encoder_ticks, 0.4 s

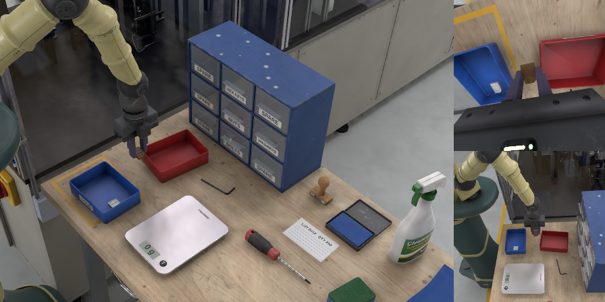R joints 38 44 15 120 -31 20 -87, 436 -183 87, -1 1 -100, 100 0 -1, 25. Torso joints 829. Camera -217 -1217 1197, 51 53 -68, 74 -67 3
2477,2552,2220,3410,1692,2281,1061,25,829

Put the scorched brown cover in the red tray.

2470,2646,2264,3193,1718,2414,1026,0,829
